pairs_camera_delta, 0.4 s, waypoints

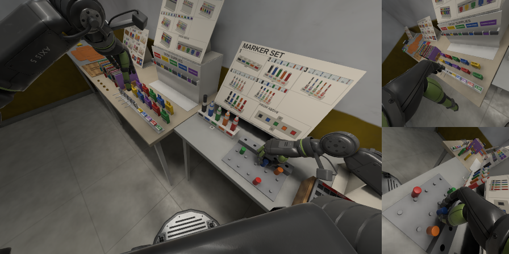R 307 142 522, 0 66 75, -84 -40 35, 15, tips 15 30 125, 24 60 126, 6 61 126, -10 40 66, -21 39 60. L -212 -171 446, 0 66 75, 22 73 -64, 96, tips 15 12 123, 21 -106 124, 4 -106 125, -13 -107 122, -28 -104 102. Base. Camera 524, 0 -66 -75

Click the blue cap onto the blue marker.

R: position x=-1 y=-14 z=-15 rotation rx=+0.0 ry=+0.2 rz=+0.2 grip=-15 thumb thumb_x=+1 thumb_y=+14 thumb_z=-4 index index_x=-1 index_y=-5 index_z=-2 middle middle_x=+0 middle_y=-4 middle_z=-2 ring ring_x=+0 ring_y=+0 ring_z=-3 little little_x=+1 little_y=+1 little_z=-3 | L: position x=+0 y=+0 z=+0 | base forward=+0 left=+0 turn_left=+0.0
